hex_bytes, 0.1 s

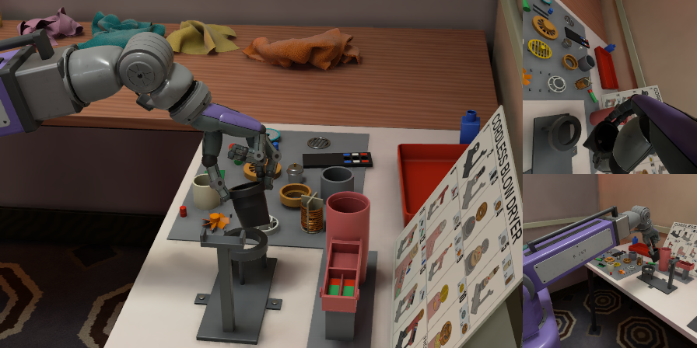R -45 630 1088, 18 91 -37, 88 2 47, 48, tips 15 14 122, 24 76 123, 6 78 123, -8 28 65, -17 31 57. Base. Camera 795, -2 49 87, 100 4 0

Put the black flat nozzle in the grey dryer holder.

80B81281287C8AA95EA3C800800800800800800800800800800800800800800800800800800
